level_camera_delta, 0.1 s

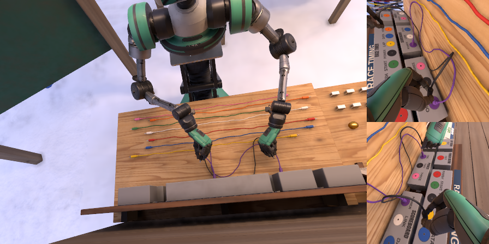R -74 848 158, -20 63 -75, 96 -2 -28, 1, tips 15 36 124, 16 59 126, 7 45 63, -10 43 56, -22 42 51. L 248 946 182, 37 63 -68, 91 -10 40, 0, tips 14 -39 124, 16 -62 125, 7 -45 62, -10 -43 56, -22 -42 51. Base. Camera 1021, -17 92 36, 98 18 0

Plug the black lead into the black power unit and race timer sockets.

R542500501501480499499t502518494i503482493m500500500r500500500l500500500 L469504492506519499501t502484494i502515495m500500500r500501501l500500500 B500500500
